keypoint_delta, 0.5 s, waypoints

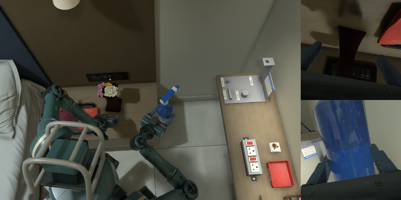R 30 1267 556, 58 20 79, -80 0 60, 71. L -309 1635 690, 6 74 67, -100 0 10, 110. Base. Camera 2110, -3 90 44, 100 3 0

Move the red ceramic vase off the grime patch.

R500500500496499502503499497 L510561608525412560485412565
